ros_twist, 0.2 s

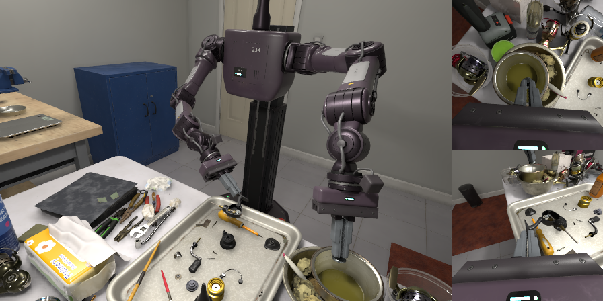R 546 227 81, 21 85 -47, 97 -24 0, 3. L 659 542 138, 37 21 -90, 50 -87 0, 4. Camera 1109 555 526, -75 -50 -43, -57 82 5

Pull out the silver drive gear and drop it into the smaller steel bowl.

right_twist: {linear: {x: 0.000, y: 0.000, z: 0.000}, angular: {x: 0.00, y: 0.00, z: 0.00}}
right_gripper: {position: 0.000}
left_twist: {linear: {x: 0.007, y: 0.060, z: -0.137}, angular: {x: 0.02, y: -0.03, z: -0.02}}
left_gripper: {position: 0.000}
